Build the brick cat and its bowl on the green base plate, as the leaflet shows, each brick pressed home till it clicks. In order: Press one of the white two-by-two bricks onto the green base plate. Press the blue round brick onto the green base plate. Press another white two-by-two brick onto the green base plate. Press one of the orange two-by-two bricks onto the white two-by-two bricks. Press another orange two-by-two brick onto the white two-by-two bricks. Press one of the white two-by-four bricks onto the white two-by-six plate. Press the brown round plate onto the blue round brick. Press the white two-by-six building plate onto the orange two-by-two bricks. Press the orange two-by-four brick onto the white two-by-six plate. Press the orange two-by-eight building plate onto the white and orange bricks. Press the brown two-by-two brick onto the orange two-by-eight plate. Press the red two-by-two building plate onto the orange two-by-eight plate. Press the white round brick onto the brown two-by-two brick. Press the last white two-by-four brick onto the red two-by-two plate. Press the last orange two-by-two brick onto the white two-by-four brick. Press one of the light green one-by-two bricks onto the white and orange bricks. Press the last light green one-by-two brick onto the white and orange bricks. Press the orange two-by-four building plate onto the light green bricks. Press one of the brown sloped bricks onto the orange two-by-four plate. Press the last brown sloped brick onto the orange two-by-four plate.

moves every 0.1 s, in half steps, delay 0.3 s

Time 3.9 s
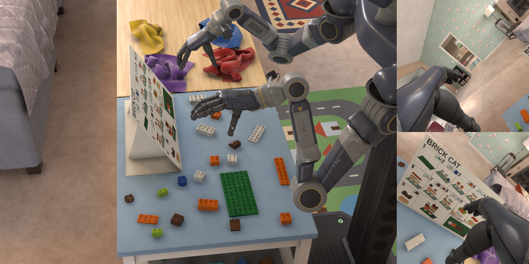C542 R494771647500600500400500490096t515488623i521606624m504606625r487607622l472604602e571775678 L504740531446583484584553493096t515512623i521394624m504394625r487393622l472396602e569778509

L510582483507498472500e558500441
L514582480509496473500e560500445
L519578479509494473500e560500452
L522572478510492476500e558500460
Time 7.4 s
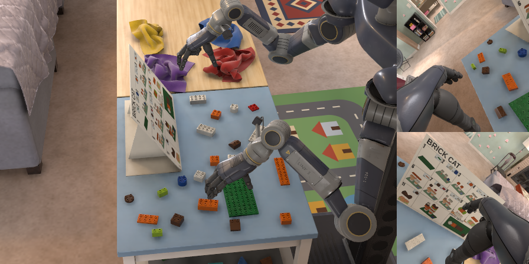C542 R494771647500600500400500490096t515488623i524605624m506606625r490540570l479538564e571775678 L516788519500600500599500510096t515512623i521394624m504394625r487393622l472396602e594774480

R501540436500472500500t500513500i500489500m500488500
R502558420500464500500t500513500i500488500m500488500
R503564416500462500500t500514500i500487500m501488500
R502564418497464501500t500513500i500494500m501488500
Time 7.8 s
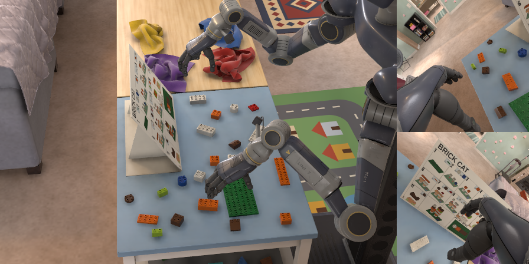C542 R494774640500600501402500480078t515499624i524590625m506594625r490540566l479539559e570776676 L516788519500600500599500510096t515512623i521394624m504394625r487393622l472396602e594774480

R502564418497464501500t500504500i500495500m500495500e490510473
R503564416500462500500t500503500i500498500m500495500
R502564418500462500500t500499500i500499500m500499500
R503566416499464502500t500509499i500496499m500494499r500501499l500500499
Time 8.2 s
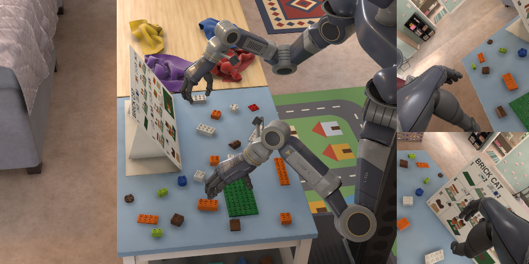C542 R494788620500600500412500453049t515515624i524578625m507580625r490540566l479539559e572781670 L516788519500600500599500510096t515512623i521394624m504394625r487393622l472396602e594774480

R502564418499464502500t500502500i500499500m500498500r500501500l501500500
R502564418497464501500t500509499i500495500m500495499r500500499l500500499
R502566418497464501500t500498500i500502500m500501500r500500501l500500501
R502566420499464502500i500502500
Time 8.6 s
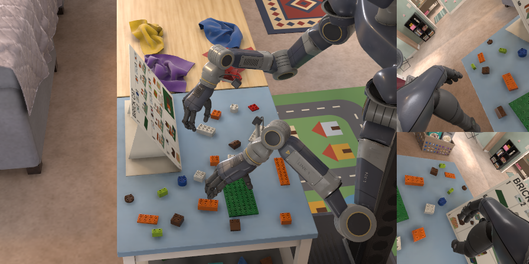C542 R495802601500600501429500430041t515519624i524575625m506575625r490540565l478539559e570783664 L516788519500600500599500510096t515512623i521394624m504394625r487393622l472396602e594774480

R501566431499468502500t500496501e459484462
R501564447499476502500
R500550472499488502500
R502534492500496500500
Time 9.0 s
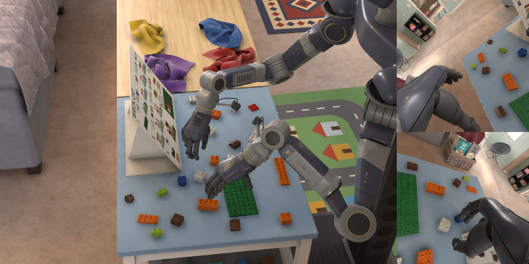C542 R495818580500600500453500412042t515519624i524576625m506575625r490540566l478539560e563782656 L516788519500600500599500510096t515512623i521394624m504394625r487393622l472396602e594774480

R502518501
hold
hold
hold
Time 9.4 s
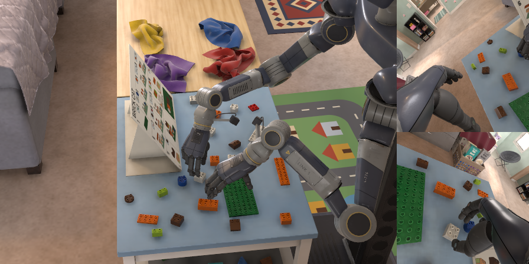C542 R495826576500600500459500409043t515518625i524576625m506576625r490540566l478539560e562782653 L516788519500600500599500510096t515512623i521394624m504394625r487393622l472396602e594774480

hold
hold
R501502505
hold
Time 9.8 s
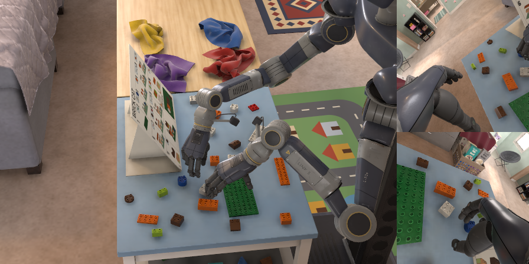C542 R495826576500600500459500409043t515518625i524576625m506576625r490540566l478539560e562782653 L516788519500600500599500510096t515512623i521394624m504394625r487393622l472396602e594774480

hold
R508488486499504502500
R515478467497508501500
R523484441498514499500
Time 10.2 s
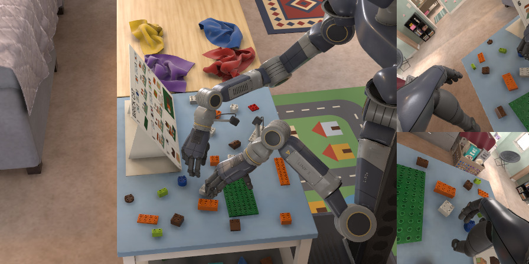C542 R495826576500600500459500409043t515518625i524576625m506576625r490540566l478539560e562783653 L516788519500600500599500510096t515512623i521394624m504394625r487393622l472396602e594774480

R525496429500518500500
R519514448500512500500
R509526480
R504520498
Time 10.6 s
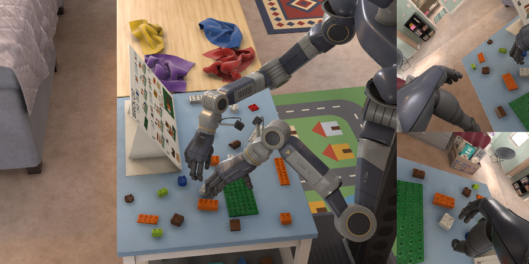C542 R499823564500600500450500414043t515518625i524576625m506576625r490540566l478539560e561783648 L516788519500600500599500510096t515512623i521394624m504394625r487393622l472396602e594774480

hold
hold
hold
R501518503500502500500
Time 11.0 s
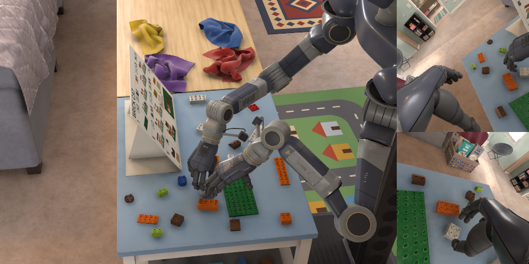C542 R500826561500600500448500415043t515518625i524576625m506576625r490540566l478539560e562784647 L516788519500600500599500510096t515512623i521394624m504394625r487393622l472396602e594774480

R501536503
R501540503500502500500e490496485
R501532503
R501518503
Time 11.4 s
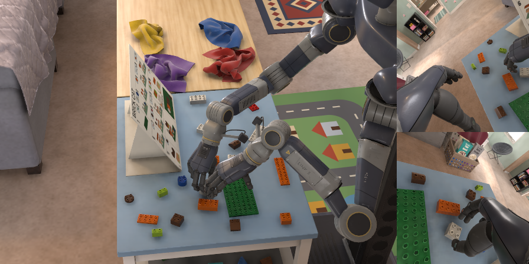C542 R500829561500600500447500415043t515518625i524576625m506576625r490540566l478539560e562784646 L516788519500600500599500510096t515512623i521394624m504394625r487393622l472396602e594774480

hold
R502502504
hold
Rt500506499i500496500m500497500
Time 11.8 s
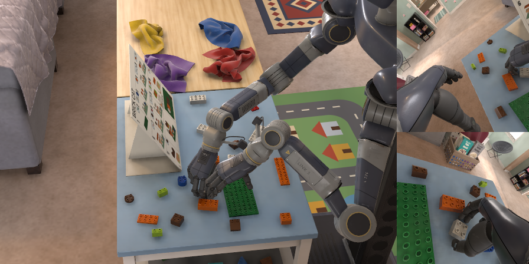C542 R499834561500600500447500415043t515518625i524576625m506576625r490540566l478539560e563785646 L516788519500600500599500510096t515512623i521394624m504394625r487393622l472396602e594774480

Ri500495500m500496500
Rt500506500m500496500
Ri500496500m500496500
Rt500503500i500496500m500496500
Rt500504500i500496500m500496500
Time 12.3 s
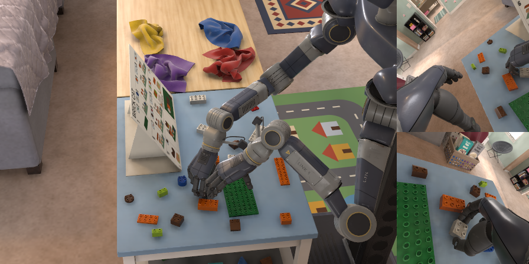C542 R499835561500600500447500415035t515523624i524572625m506573625r490540566l478539560e563785646 L516788519500600500599500510096t515512623i521394624m504394625r487393622l472396602e594774480

Rt500499500i500495500m500496500
Rt500505499i500498500m500498500r500500499
Rt501517496i499494498m500494498r500500497l501501498
Rt503528491i499490497m499490496
R502498504t503528490i498488496m499488495r500500497l501500497
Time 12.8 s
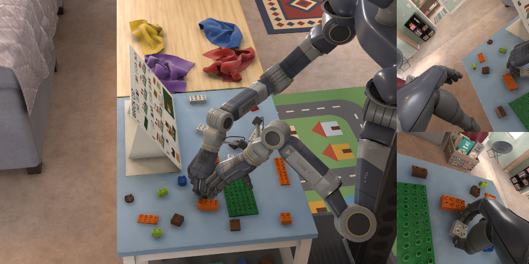C542 R499834561500600500447500415029t515523625i524567626m506568625r490540566l478539560e563785646 L516788519500600500599500510096t515512623i521394624m504394625r487393622l472396602e594774480

R505482503502504501500t503528490i498485496m499486495r500500497l501500497
R514468504502512501500r500500497
R534466506500528500500r500500497l500500498
R552470507500546500500r500500497l500500498
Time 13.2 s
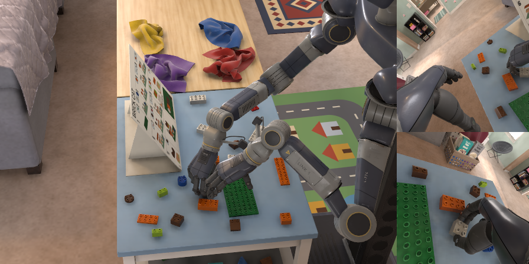C542 R500834561500600500446500416026t515527624i523568625m506568625r490540563l479539557e563785646 L516788519500600500599500510096t515512623i521394624m504394625r487393622l472396602e594774480

R560480508500556500500
R561490506500558500500r500501497l500501498
R560496508500558500500
R560500508500556500500
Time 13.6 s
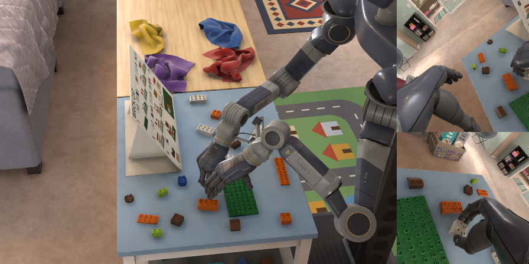C542 R508826561499600500426500432026t515527624i523568625m506568625r490540559l479540554e569789646 L516788519500600500599500510096t515512623i521394624m504394625r487393622l472396602e594774480

R556508507501552498500t502527491r499501499l500501498
R549518508501544498500
R531528506502528501500
R516530505502512501500r500501499
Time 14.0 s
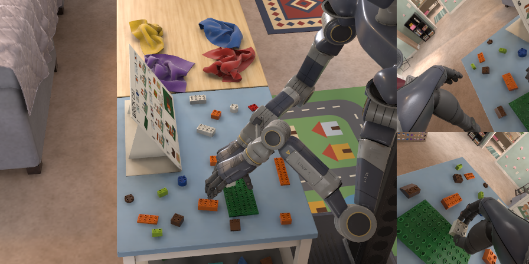C542 R522825562500600499403499475026t515527624i523568625m506568625r490541557l479541552e584795640 L516788519500600500599500510096t515512623i521394624m504394625r487393622l472396602e594774480

R507520504
hold
hold
hold
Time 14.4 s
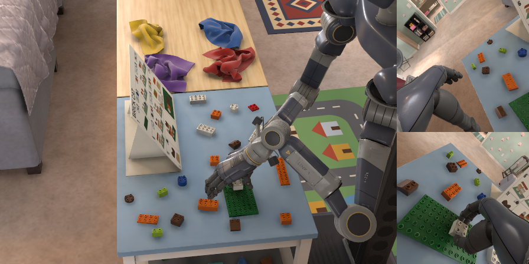C542 R526830562499600500401499488026t515527624i523568625m506568625r490542556l478541551e587796639 L516788519500600500599500510096t515512623i521394624m504394625r487393622l472396602e594774480

hold
hold
R503504506
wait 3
R502508508
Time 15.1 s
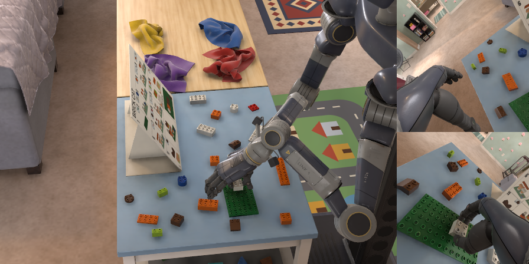C542 R526830562499600500401499488026t515527624i523568625m506568625r490542556l478541551e587796639 L516788519500600500599500510096t515512623i521394624m504394625r487393622l472396602e594774480

R503514511e477494496
R504514509
R503512506
R501510505
R501506505
